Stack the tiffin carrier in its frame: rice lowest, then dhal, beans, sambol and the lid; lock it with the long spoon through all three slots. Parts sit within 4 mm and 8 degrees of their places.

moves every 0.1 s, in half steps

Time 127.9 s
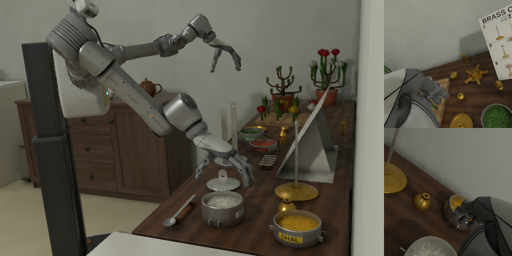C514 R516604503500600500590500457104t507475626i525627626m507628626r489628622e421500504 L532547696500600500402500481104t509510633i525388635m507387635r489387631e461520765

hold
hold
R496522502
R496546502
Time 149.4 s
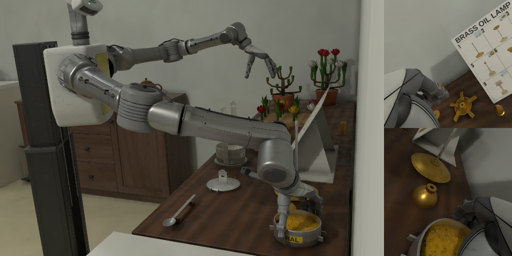C514 R558625474500600500569500573104t507475626i525627626m507627626r488628622e465543477 L571557697500600500404501529104t509510633i525388635m507387635r489387631e467525739

hold
hold
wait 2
R499494502
R497494500
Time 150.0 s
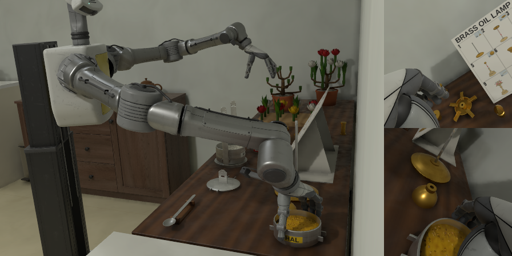C514 R558625474500600500569500573104t507475626i525627626m507627626r488628622e465543477 L571557697500600500404500529104t509510633i525388635m507387635r489387631e467525739

hold
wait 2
Rt500501501i501492505m500491506r500489506
Rt501511505i501483506m500488505r500482506
Rt502517507i501482506m500486505r500482505
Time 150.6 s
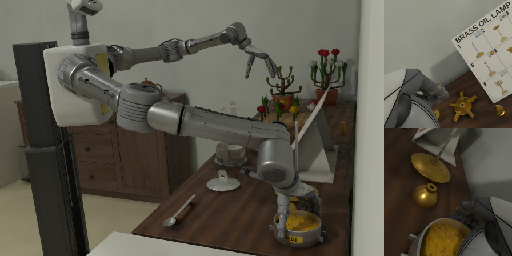C514 R558625474500600500569500573104t507477628i526619630m506620630r489617627e465543477 L571557697500600500404500529104t509510633i525388635m507387635r489387631e467525739

Rt502518506i500482505m500485504r500481503
Rt502515503i499485503m500486503r500483503
Ri499483503m500485503r500481502
Rt502515504m501483501r500481501
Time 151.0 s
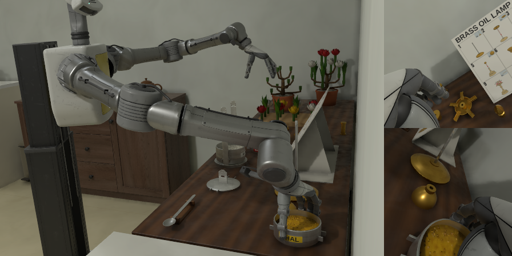C514 R558624474501600500569499573104t508484630i526608633m506611633r488608629e465543477 L571557697500600500404501529104t509510633i525388635m507387635r489387631e467525739

Ri499485501m501481500r501481501
Ri499485502
Rm500482500r501482501
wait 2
R496468502
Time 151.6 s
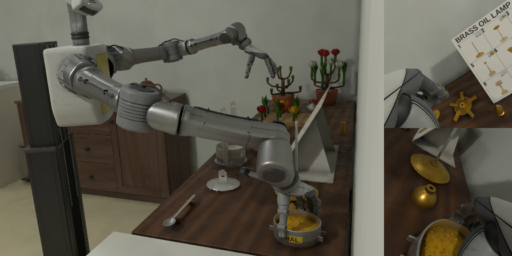C514 R558624474501600501569499573104t508482629i526607633m507610634r488607630e465543477 L571557697500600500404500529104t509510633i525388635m507387635r489387631e467525739

R496436509499502502500
R494412528499506502500
R489404549500512500500 L495496504500500500500
R485412568498518499500e464428471
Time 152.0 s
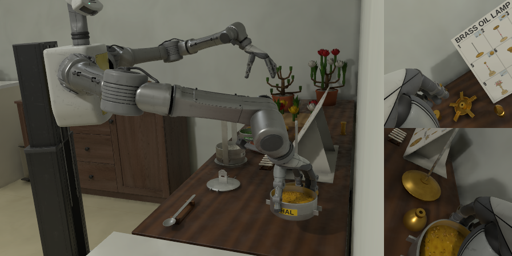C514 R557607481500600500574500568104t508482629i526607633m507610634r488607630e458532471 L571557697500600500404500529104t509510633i525388635m507387635r489387631e467525739

R481430583500522500500e469430482
R481438590501524498500
R480440592501524498500
R478438591503524500500
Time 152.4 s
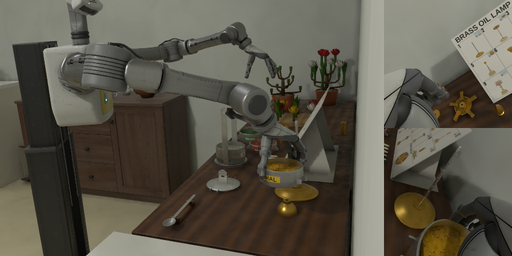C514 R553594500501600499585500553104t508482629i526607633m507610634r488607630e450517467 L571557697500600500404500529104t509510633i525388635m507387635r489387631e467525739

R479438589503524500500
R481440590501524498500
R481440590501524498500
R482438589503524500500
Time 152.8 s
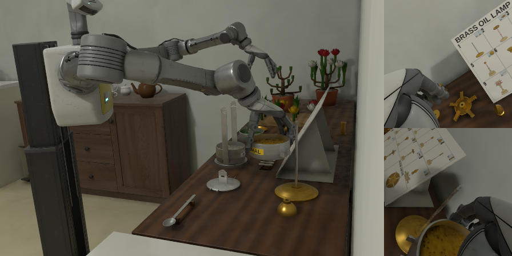C514 R549581519501600500593499537104t508482629i526607633m507610634r488607630e448513467 L571557697500600500404500529104t509510633i525388635m507387635r489387631e467525739

R482438589503526500500
R482440589500524500500
R481440590500524500500e541488525
R481440590501524498500
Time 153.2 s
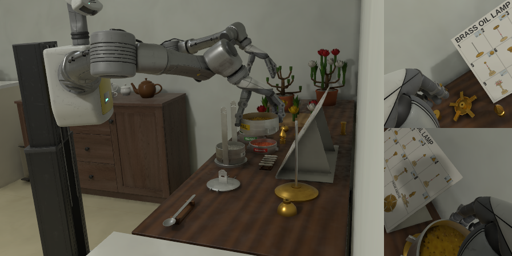C514 R546569538502600500598498519104t508482629i526607633m507610634r488607630e454511470 L571557697500600500404500529104t509510633i525388635m507387635r489387631e467525739

R479438589501524498500
R481440587500524500500
R481442590500524500500
R480448595500524500500
